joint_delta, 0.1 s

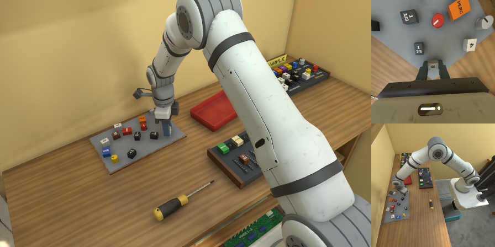R joints 5 52 88 0 41 -54, 666 -51 877, 0 0 -100, 76 -65 0, 25. Torso joints 567. Base. Camera 3 267 1541, 65 -38 -66, -55 -83 -6

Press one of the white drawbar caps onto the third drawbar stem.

R502468517500515493475 B500500500
